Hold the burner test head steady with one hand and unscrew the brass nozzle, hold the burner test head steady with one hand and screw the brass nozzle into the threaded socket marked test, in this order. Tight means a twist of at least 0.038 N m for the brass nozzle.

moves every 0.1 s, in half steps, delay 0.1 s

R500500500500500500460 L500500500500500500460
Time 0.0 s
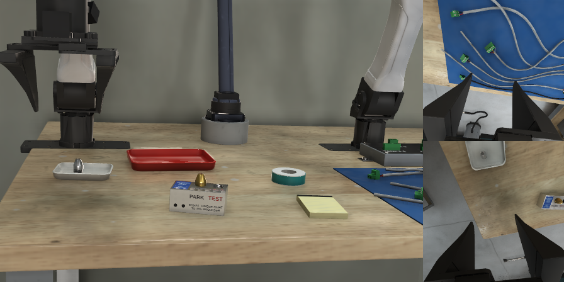C511 R459528421501600500598499517075 L605528448499600499598501519075

R500500500500500500460 L483498505499504497460
R500500500500500500460 L458492510494512494460
R500500500500500500477 L422486517490522488478
L391478518483532483500
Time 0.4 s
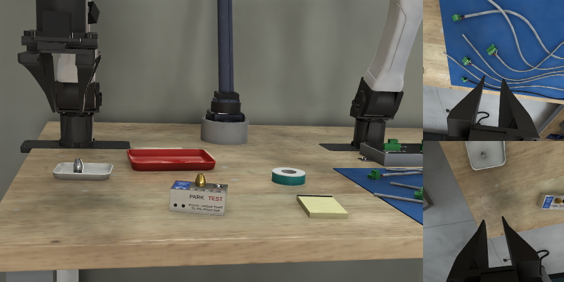C511 R459528421501600499598499517026 L601528450500600499599500515027

L369476517478538477500
L354476516473542473500
L346478515470546470500
L342482513467548469500
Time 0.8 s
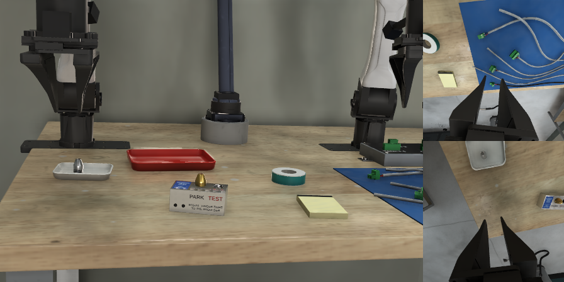C511 R459528421501600499598499517026 L579524454507599489599492491027

R512502502500512500500 L342486509465550466500
R530504506500530500500 L339490506462552465500
R553510513500558500500 L337494499460556462500
R575514516500582500500 L338502490457562461500
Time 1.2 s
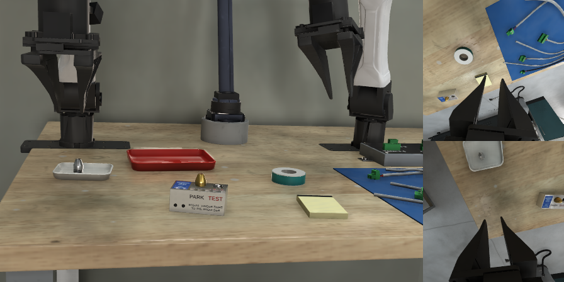C511 R461528422501600500599499513026 L553523458514595472590476463027

R591518520500602500500 L341510481453568460500
R601520519497616501500 L343522471452574457500
R607522517497624501500 L349532458450580456500
R610526514496630501500 L355542448448584456500
